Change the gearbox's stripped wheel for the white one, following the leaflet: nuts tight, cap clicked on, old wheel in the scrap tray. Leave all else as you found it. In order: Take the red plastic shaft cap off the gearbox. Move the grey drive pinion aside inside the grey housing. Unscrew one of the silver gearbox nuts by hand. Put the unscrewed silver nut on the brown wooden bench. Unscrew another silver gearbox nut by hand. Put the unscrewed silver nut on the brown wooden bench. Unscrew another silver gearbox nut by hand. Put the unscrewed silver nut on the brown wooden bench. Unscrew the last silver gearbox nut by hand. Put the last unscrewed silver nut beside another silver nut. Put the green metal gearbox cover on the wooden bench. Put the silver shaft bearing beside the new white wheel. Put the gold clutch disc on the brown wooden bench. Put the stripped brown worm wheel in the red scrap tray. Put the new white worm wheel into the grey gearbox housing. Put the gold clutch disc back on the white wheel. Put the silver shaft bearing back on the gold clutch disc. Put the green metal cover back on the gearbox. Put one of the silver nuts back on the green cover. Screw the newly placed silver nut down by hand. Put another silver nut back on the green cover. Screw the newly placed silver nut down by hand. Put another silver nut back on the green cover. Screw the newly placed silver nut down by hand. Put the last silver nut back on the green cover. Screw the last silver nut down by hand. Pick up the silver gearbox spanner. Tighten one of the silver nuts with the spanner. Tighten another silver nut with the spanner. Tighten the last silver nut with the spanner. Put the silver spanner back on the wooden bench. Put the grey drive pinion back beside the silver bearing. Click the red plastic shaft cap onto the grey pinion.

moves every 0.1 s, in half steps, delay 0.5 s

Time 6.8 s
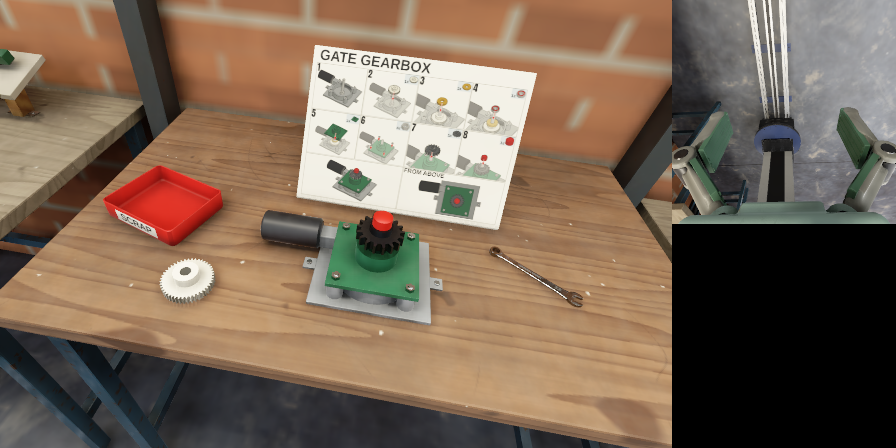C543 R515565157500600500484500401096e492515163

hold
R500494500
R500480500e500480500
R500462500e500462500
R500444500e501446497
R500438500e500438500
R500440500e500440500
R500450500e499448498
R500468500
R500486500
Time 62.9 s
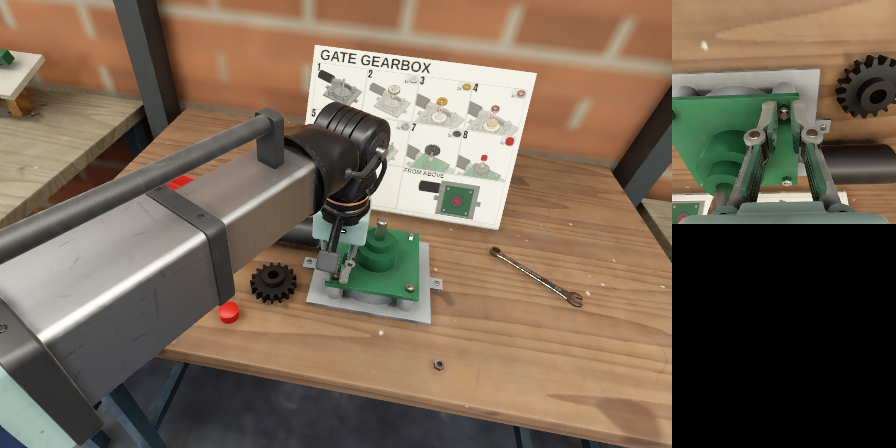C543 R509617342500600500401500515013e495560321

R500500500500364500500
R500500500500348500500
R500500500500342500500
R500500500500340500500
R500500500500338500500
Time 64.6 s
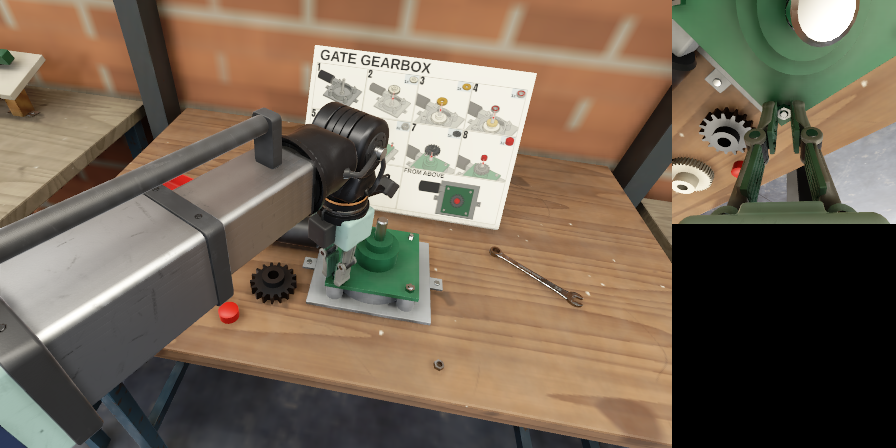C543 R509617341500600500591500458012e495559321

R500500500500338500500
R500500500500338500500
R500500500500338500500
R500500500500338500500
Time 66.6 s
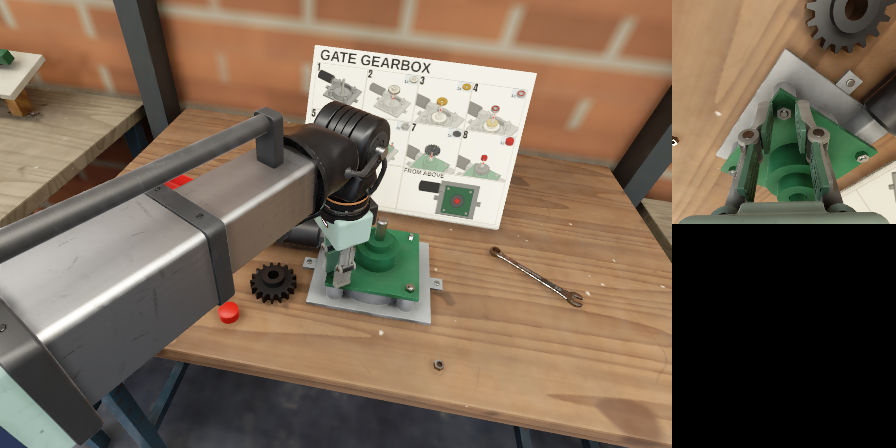C543 R509617341500600500453500588022e495559321

R500500500500656500500
R500500500500658500500
R500500500500658500500
R500500500500658500500
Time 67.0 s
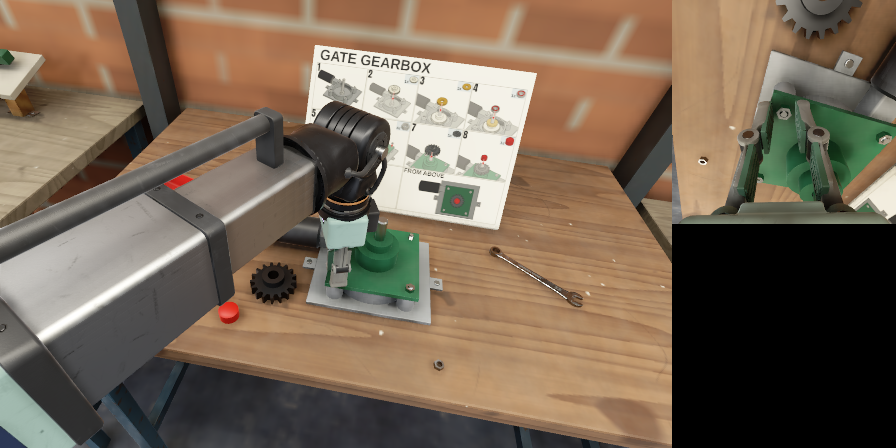C543 R509617341500600500511500599022e495559321

R500500500500658500500
R500500500500658500500
R500500500500658500500
R500500500500658500500
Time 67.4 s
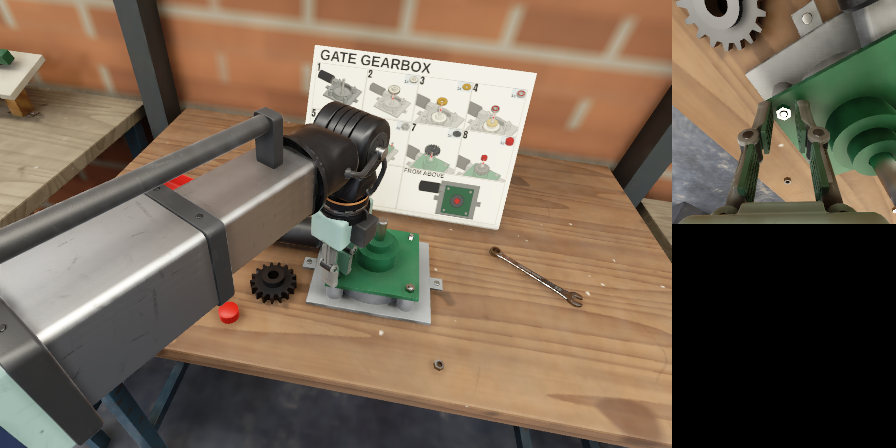C543 R509617341500600500576500565022e495559321

R500500500500658500500
R500500500500658500500
R500500500500658500500
R500500500500658500500
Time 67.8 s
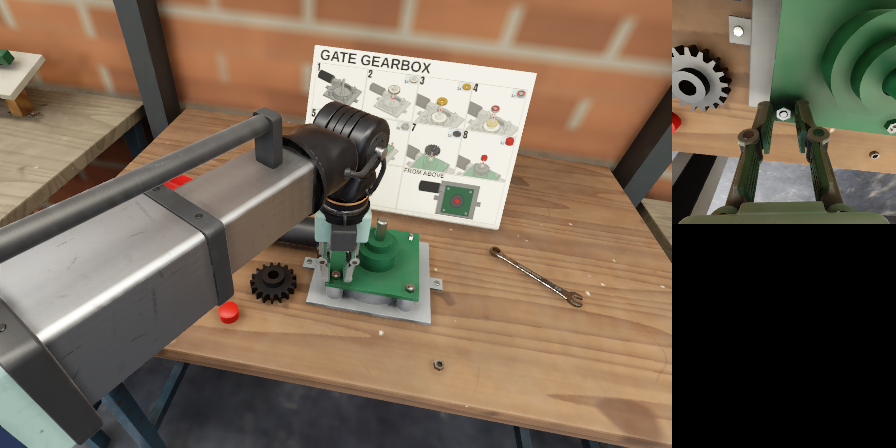C543 R509617341500600500596500473022e495559321

R500500500500658500500
R500500500500658500500
R500500500500658500500
R500500500500658500500
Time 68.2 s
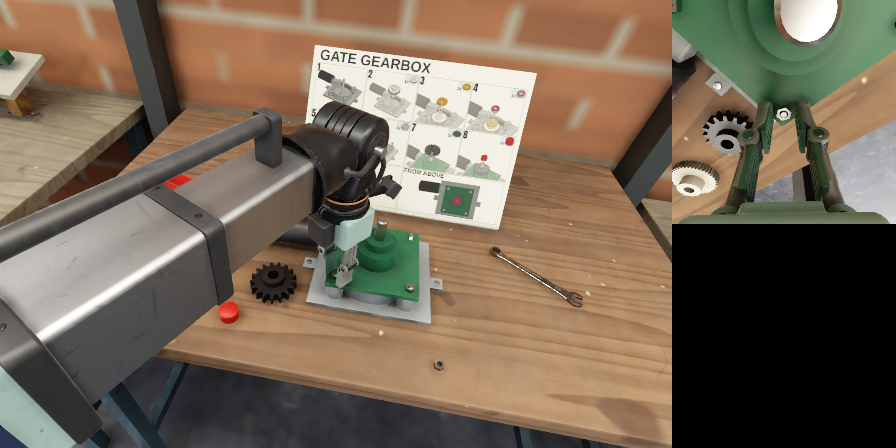C543 R509617341500600500551500414022e495559321

R500500500500658500500
R500500500502658499500
R500500500502658499500
R500500500502632499479
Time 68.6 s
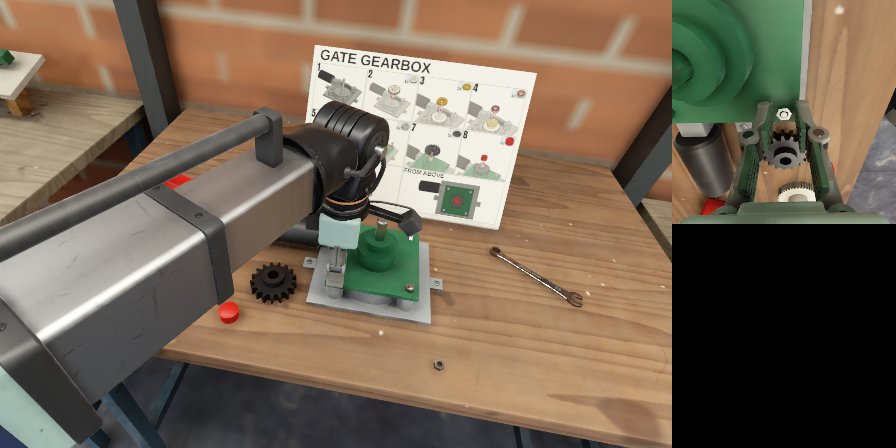C543 R509617341500600499456500410022e495559321

R500500500500586500500
hold
R500500500500516500500
hold
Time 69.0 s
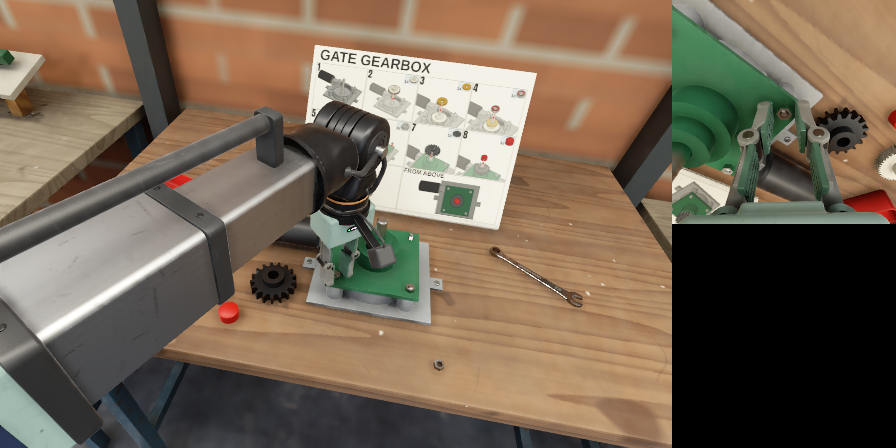C543 R509617341500600500403500475022e495559321

hold
R500500500500474500500
R500500500500428500500
R500500500500384500500
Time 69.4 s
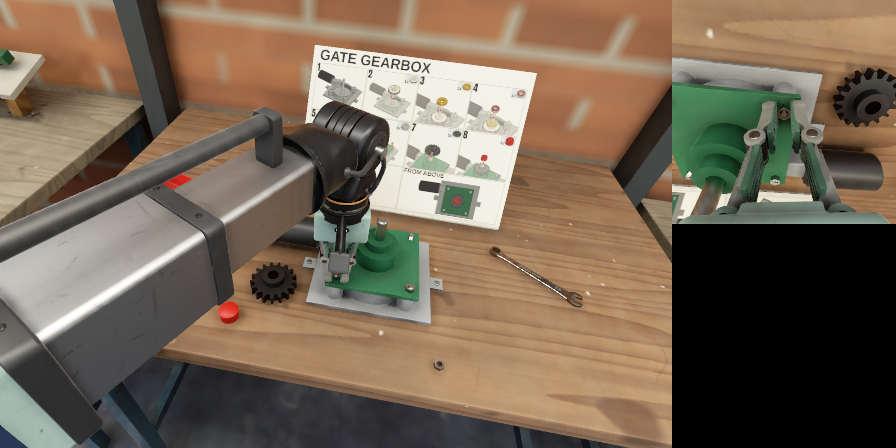C543 R509617341500600500400500502013e495559321

R500500500500356500500
R500500500500346500500
R500500500500344500500
R500500500500342500500
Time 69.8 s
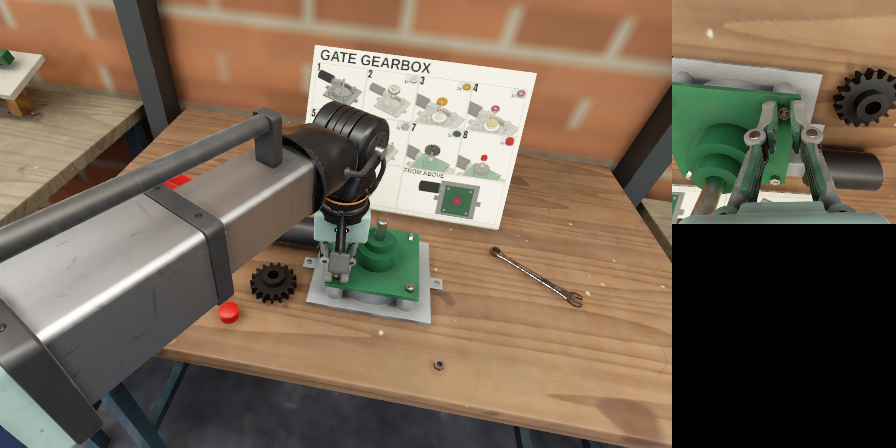C543 R509617341500600500401500490012e495559321

R500500500500342500500
R500500500500342500500
R500500500500342500500
R500500500500342500500
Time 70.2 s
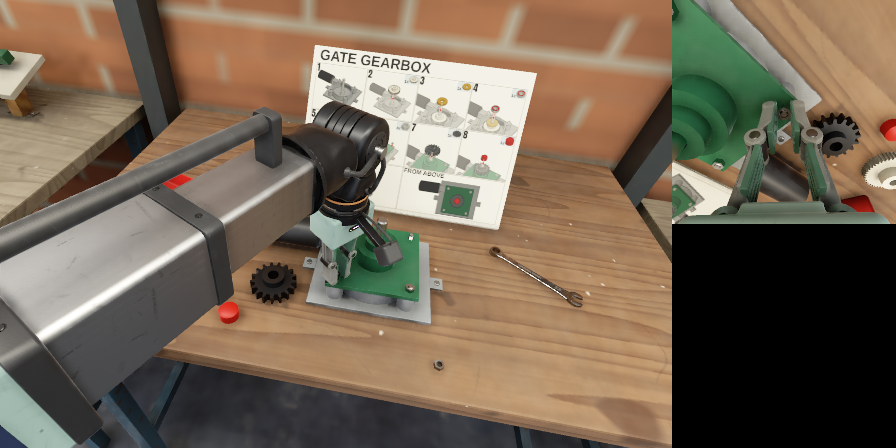C543 R509617341500600500439500421012e495559321

R500500500500342500500
R500500500500342500500
R500500500500342500500
R500500500500342500500
